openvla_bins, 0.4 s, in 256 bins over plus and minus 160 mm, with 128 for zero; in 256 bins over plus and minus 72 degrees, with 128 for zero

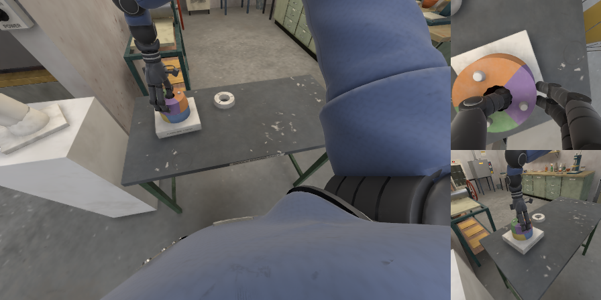R -258 -199 664, -1 67 74, -14 73 -66, 32, tips 0 -27 176, 15 28 178, -15 28 178. Base. Camera 577, 0 -55 -83

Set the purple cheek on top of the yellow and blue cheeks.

128 118 113 128 128 128 88 128 121 128 128 134 128 128 134 128 128 128 128
